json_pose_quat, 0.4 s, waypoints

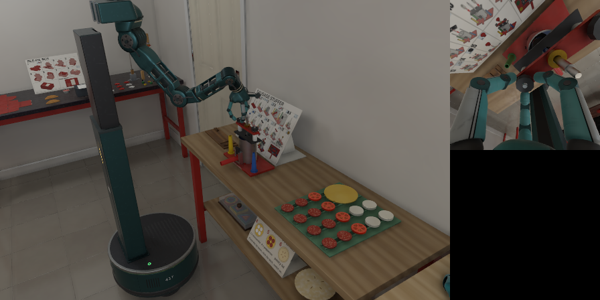R 478 -286 221, 0 0 -100, -95 -32 0, 36, tips 0 -26 152, 23 13 152, -23 13 152. Base. Camera -345 -1714 906, 40 79 -46, 88 -48 -5
{"arm": {"position": [0.478, -0.286, 0.221], "rotation": [0.001, -0.813, 0.583, 0.001], "gripper": 0.036, "thumb": [0.000, -0.026, 0.152], "index": [0.023, 0.013, 0.152], "middle": [-0.023, 0.013, 0.152]}, "base": [0.000, 0.000, 0.000]}

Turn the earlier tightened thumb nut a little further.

{"arm": {"rotation": [-0.002, -0.769, 0.639, -0.001], "gripper": 0.016, "thumb": [0.000, -0.025, 0.152], "index": [0.017, 0.010, 0.153], "middle": [-0.020, 0.011, 0.152]}}
